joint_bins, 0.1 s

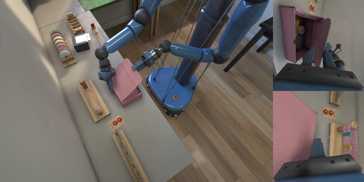R joints -12 37 49 30 -71 75, 672 14 878, 17 52 -84, 90 26 35, 0. L joints -43 -12 111 -55 -51 -31, 494 25 959, 94 -1 -34, 34 -1 94, 32. Torso joints 723. Base. Camera 733 470 1672, -21 -39 -89, -86 52 -2

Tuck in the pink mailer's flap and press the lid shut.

128 128 125 128 130 127 0 128 128 128 128 128 128 86 128 128 128 128
